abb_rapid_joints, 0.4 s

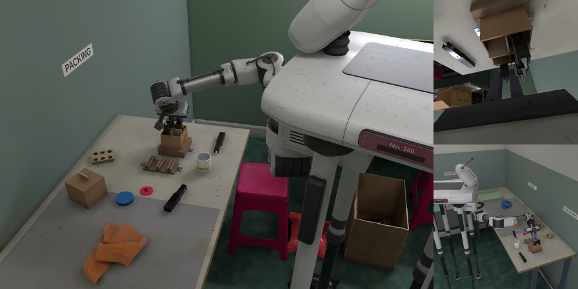R joints 60 104 -99 104 67 -93 115, 777 -206 133, 21 -58 -79, 94 34 0, 16. Torso joints 614. Base. Camera -57 791 915, 45 -68 -57, -84 -54 -2
MoveAbsJ [60.1,104.5,-99.4,104.3,67.1,-93.3,114.9], vmax, fine, tool0;
g_MoveTo 16.0;
Set_torso [614.3];
Set_base [0.0,0.0,0.0];

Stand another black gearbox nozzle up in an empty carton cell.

MoveAbsJ [60.1,104.4,-99.5,104.4,67.0,-93.2,115.0], vmax, fine, tool0;
g_MoveTo 31.0;
